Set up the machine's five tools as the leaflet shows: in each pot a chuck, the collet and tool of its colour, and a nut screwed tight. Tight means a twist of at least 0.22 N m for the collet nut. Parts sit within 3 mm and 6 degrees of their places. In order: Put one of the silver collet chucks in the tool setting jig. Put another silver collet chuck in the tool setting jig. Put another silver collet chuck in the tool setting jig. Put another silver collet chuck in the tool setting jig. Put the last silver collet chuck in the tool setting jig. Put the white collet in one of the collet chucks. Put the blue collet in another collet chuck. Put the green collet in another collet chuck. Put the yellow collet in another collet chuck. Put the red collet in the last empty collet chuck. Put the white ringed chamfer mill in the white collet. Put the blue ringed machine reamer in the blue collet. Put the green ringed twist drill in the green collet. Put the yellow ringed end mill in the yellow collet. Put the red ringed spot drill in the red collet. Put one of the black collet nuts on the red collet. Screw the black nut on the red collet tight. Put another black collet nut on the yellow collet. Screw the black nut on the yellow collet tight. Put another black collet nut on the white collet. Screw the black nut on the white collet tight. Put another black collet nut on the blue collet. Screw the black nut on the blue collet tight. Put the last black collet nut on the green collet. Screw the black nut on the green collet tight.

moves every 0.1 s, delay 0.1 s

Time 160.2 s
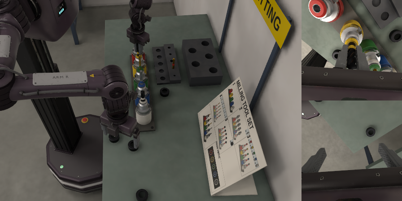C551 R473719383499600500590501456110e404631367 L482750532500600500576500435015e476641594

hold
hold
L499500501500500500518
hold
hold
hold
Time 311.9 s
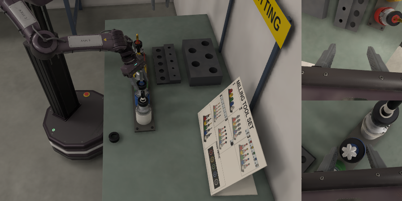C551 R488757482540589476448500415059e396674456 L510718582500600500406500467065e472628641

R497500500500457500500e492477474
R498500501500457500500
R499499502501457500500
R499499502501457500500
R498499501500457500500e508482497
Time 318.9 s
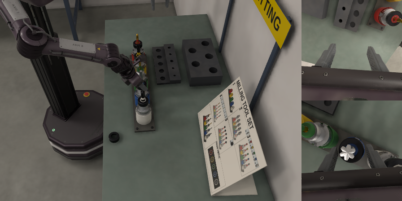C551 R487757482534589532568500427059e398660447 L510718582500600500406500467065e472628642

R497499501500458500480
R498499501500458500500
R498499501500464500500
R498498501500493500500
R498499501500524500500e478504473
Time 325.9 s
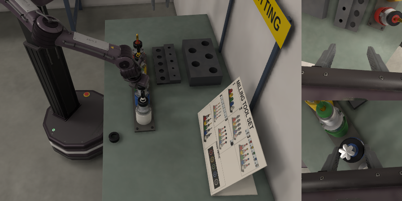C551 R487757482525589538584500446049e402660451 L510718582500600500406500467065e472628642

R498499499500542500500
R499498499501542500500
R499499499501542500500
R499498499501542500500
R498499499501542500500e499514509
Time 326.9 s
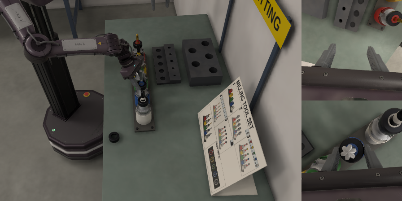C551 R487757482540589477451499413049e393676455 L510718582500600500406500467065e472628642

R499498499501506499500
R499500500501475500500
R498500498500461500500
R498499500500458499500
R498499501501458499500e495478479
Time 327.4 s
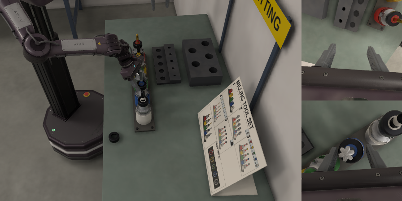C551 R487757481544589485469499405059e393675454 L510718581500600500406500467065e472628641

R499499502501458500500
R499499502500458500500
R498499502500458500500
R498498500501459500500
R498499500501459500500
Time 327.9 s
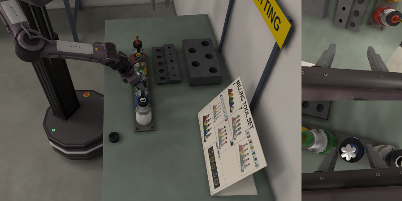C551 R487757482539589525553500415059e394664446 L510718582500600500406500467065e472628642

R498499500500459500500e531483516
R498499501500459500480
R497499501500460500500
R497499501500466500500
R498498501500494500500
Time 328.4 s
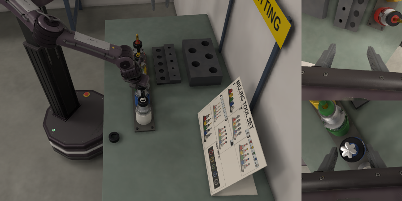C551 R487758482514589544595500469059e408657456 L510718582500600500406500467065e472628642

R498499501500524500500
R497499498500539499500e463514466
R498499498501542500500
R498499498501542500500
R498499499500542500500
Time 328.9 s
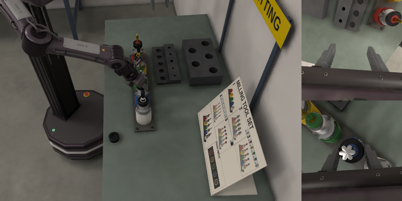C551 R487757482534589531569500427050e399661448 L510718581500600500406500467065e472628642

R498499498500542500500e485514498
R498499498501543500500
R498499498501543500500
R498499499501543500500
R500499498501543500500e510517520
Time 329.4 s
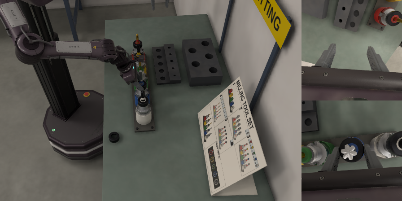C551 R487757482546589495490500400050e390672449 L510718582500600500406500467065e472628642

R500499498501543500510
R499499498500543500509
R498500498500537500500
R498500499500508499500
R498500501501477499500
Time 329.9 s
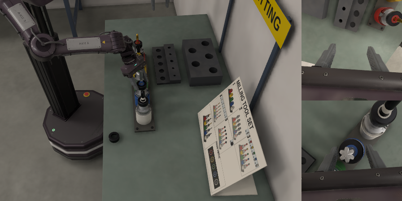C551 R487757482536589471437500422059e395680460 L510718582500600500406500467065e472628641

R498499499500463500500e492478471
R497499500500460500500
R498499501501459500500
R499499502501459500480
R499499502500459500500e504482490
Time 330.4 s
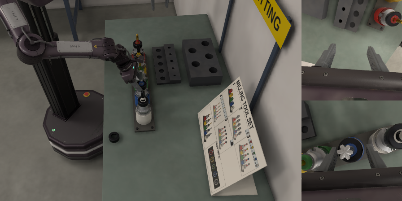C551 R487757482546589503506500400049e390670448 L510718582500600500406500467065e472628642

R498499499500463500500
R498499499500477500500
hold
R498499499500498500500
hold
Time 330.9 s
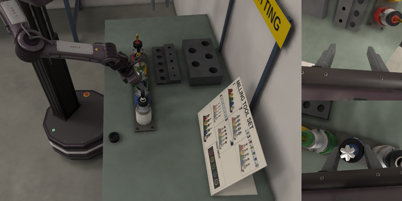C551 R487757482542589519541500409049e392665446 L510718582500600500406500467065e472628642

hold
R498499499500518500500
R498499498500537500500
R498499498500544500500e501516512
R498499498500544500500
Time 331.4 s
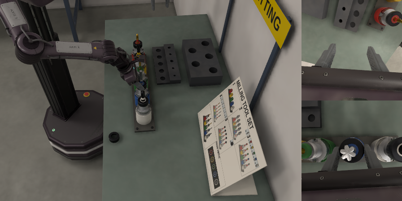C551 R487757482546589503507500400049e390669447 L510718582500600500406500467065e472628642

R499499499501536499500
R499500499501525499500
R499500498500516500500
R498500498500511500500
R498500499500507500500
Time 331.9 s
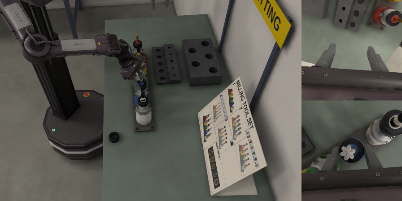C551 R487757482543589481460500409050e393676454 L510718582500600500406500467065e472628641

hold
hold
hold
R498499499500501500516
hold
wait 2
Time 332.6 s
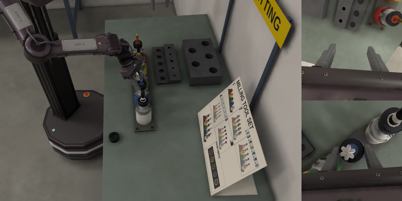C551 R487757482542589480456500410055e393676455 L510718582500600500406500467065e472628642

hold
hold
hold
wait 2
R493488502e500496497
R487477504e496496493
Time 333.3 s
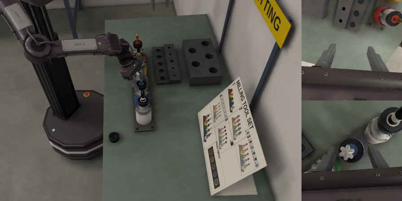C551 R487757482541589479456500410065e392676454 L510718582500600500406500467065e472628642

R478471501500501500500e489498489
R468473496500502500500e482499486
R462484486500504500500
R459498476500505500500
R464510467500505500500
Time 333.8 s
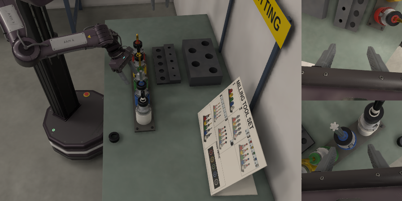C551 R474745480541588478453500412065e384675447 L510718582500600500406500467065e472628642

R472519463500505500500
R482526462500505500500e479492489
R489530462501505500500e488493493
R493530460500505500500
R493530461500505500500
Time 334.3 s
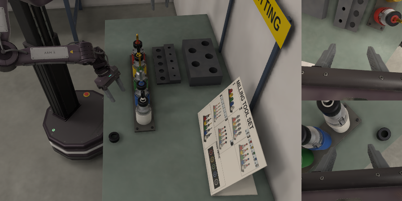C551 R461758458538589474444500417065e368672439 L510718582500600500406500467065e472628641

R493530461500505500500
R492531461500505500500
R492530462500505499500
R493528464500504499500e506504504
R494523471500503500500
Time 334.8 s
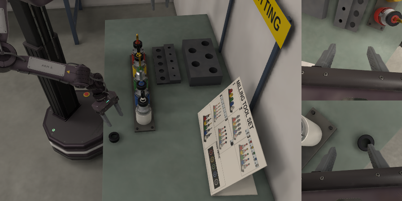C551 R457775437536589471436500423065e367674441 L510718582500600500406500467065e472628642

R497515480500502500500
R497507491
R498501498
hold
hold
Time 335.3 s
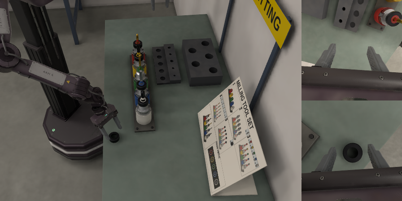C551 R456781429535589470434500425065e368675442 L510718582500600500406500467065e472628642

hold
hold
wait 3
R497511503
R495523504
R495525504
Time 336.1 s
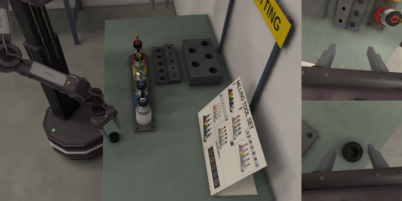C551 R456785430535589470434500425065e369676442 L510718582500600500406500467065e472628642

R498519501
R499511501
R499503500
hold
R499499500500501500473
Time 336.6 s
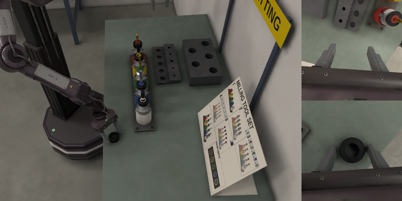C551 R455792431535589470434500425065e371680447 L510718582500600500406500467065e472628642

R499499500
hold
hold
hold
hold
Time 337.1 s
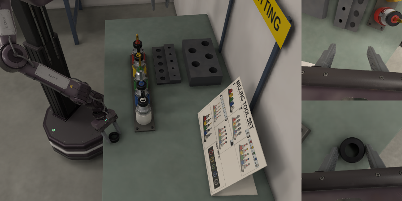C551 R455792431534589470434500425050e371680447 L510718582500600500406500467065e472628642

hold
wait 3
R499485501
R500470504500498499500e492486485
R504459513500492499500e490480482
R506456524500485500500e491480484
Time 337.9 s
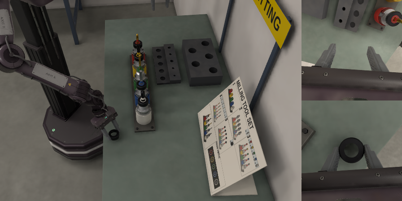C551 R456784432536589470436500423050e367675441 L510718582500600500406500467065e472628642

R510456533500479500500e495482487
R512460539500476500500e499484490
R512462541500475500500e503486493
R512461541500475500500e506487494
R512461541500476500500e509488495
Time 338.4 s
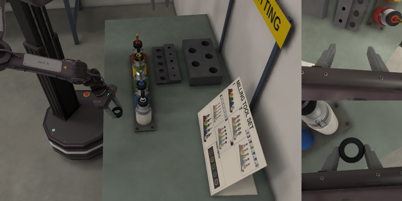C551 R462761452544589487472500404050e365665435 L510718582500600500406500467065e472628642

R511461542500476500500e512488497
R511461542500475500500e515488498
R511462541500475500500e518489499
R510462541500475500500e521490501
R511462542500475500500e524490503
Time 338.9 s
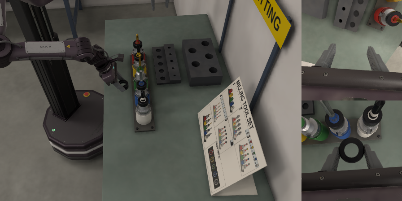C551 R468743472546589506514500401050e371660434 L510718582500600500406500467065e472628642

R513466543500475500500e531490507
R517472544501475500500e537491511
R523484545501475500500e543494518
R527494543500476500500
R523498535500481500500
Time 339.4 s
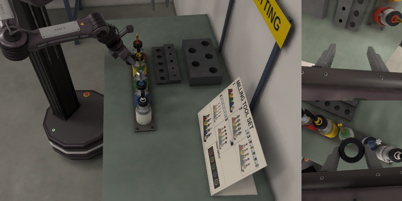C551 R477727496537589527559500419050e388655439 L510718582500600500406500467065e472628642

R516499524500487499500
R507500511500493499500
R500499502
hold
hold
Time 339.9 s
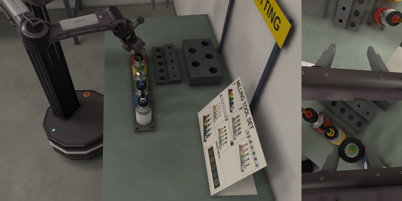C551 R485727507531589534575500434050e400655446 L510718582500600500406500467065e472628642

hold
hold
R499505500
R498513499
R497520499
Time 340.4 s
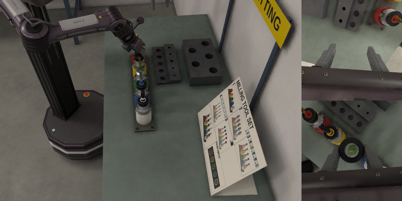C551 R486728507531589534575500434050e400655447 L510718582500600500406500467065e472628642

R498525500
R498530500
R498532500
R498531499
R498527500
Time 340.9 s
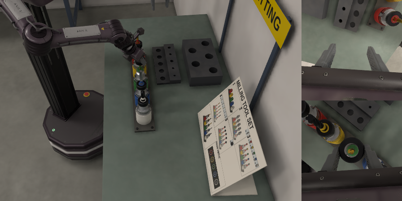C551 R485745507531589535575500434050e400663451 L510718582500600500406500467065e472628642

R498520500
R498513499e505502506
R498508499
R499506499
R498508500
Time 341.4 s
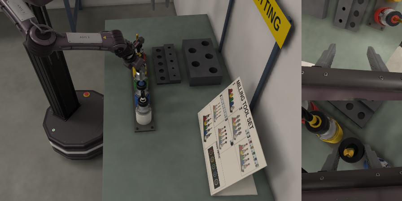C551 R485755507531589534575500434050e400666453 L510718582500600500406500467065e472628642

R498507500
R499504500
hold
hold
R499501500500517500500
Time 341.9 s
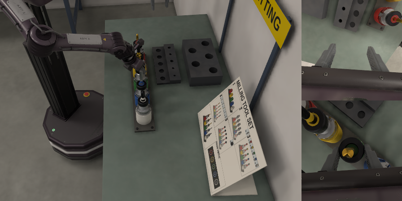C551 R485757507531589535575500434050e401666454 L510718582500600500406500467065e472628641

R499500500500534500500
R499499500500540500500
R498499500500540500500
R499499500500540500500e499516513
R499499500500541500500
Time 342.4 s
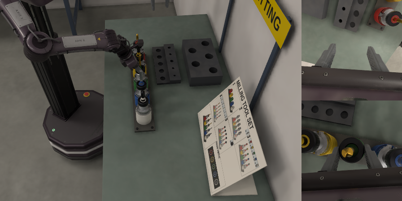C551 R485757507545589510521500402050e395676456 L510718582500600500406500467065e472628642

R499499500500540500500
R499499500500540499500
R499499500500540499500
R499499500500540499500
R499499500500540499500
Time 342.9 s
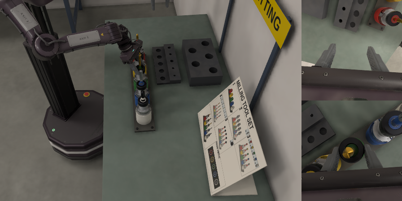C551 R485757507541589478454500411050e396685468 L510718582500600500406500467065e472628642

R499499500500540500510e512508540
R499499500500539500509
R499499500500534499500
R499499500500505499500
R499499499500474499500
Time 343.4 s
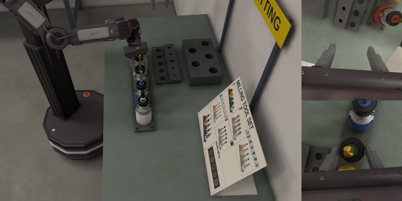C551 R485757507516589457406500466060e400690488 L510718582500600500406500467065e472628641

R498499498500460499500
R498499499500458500500e496486459
R498499500501458500500
R500499501501458501500
R500500501500457501500
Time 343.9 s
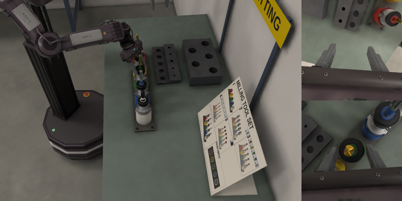C551 R485757507541588479454500411059e396683466 L510718581500600500406500467065e472628641

R499499501500457500500e500474468
R498499500501458500500
R499499499501458500500
R499499499501458500500
R499499500500458500480e513480495
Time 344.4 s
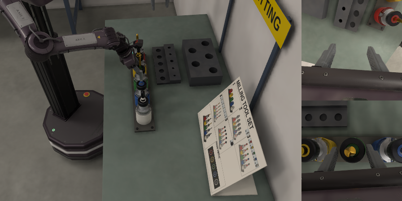C551 R485757507544589515533500406059e396672453 L510718582500600500406500467065e472628641

R499499500500458500500
R499499500501464500500
R499499500501494500500
R499499500500526500500
R498499499500540500500e487516500
